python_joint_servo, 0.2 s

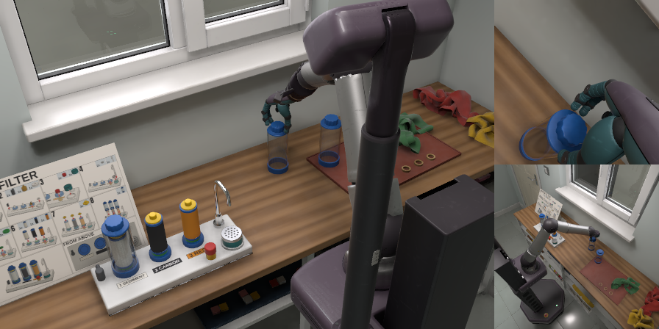R joints 17 39 -2 82 40 32 -62, 662 -123 967, 0 0 -100, 97 25 0, 56, tips 14 11 124, 24 82 125, 6 82 125, -10 40 66, -22 39 59. Torso joints 666. Base. Camera -507 595 1868, 70 -37 -61, -49 -87 -4
arm.servo_j([0.305, 0.677, -0.028, 1.435, 0.690, 0.567, -1.074])
arm.gripper.move(0.056)
arm.move_thumb(0.014, 0.011, 0.124)
arm.move_index(0.024, 0.082, 0.125)
arm.move_middle(0.006, 0.082, 0.125)
arm.move_ring(-0.010, 0.040, 0.066)
arm.move_little(-0.022, 0.039, 0.059)
torso.move(0.666)
base.move(0.000, 0.000, 0.000)

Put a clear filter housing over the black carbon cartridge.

arm.gripper.move(0.047)
arm.move_thumb(0.015, 0.016, 0.124)
arm.move_index(0.024, 0.077, 0.125)
arm.move_middle(0.006, 0.077, 0.125)
arm.move_little(-0.021, 0.039, 0.059)
